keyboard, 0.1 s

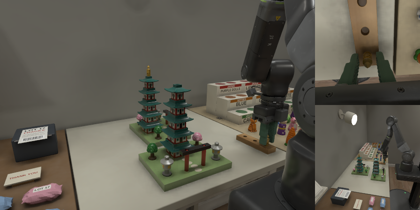R 358 294 619, 0 100 0, 89 0 45, 28. Base. Camera 333, 0 26 96, 100 2 0

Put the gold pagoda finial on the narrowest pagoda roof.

> x7
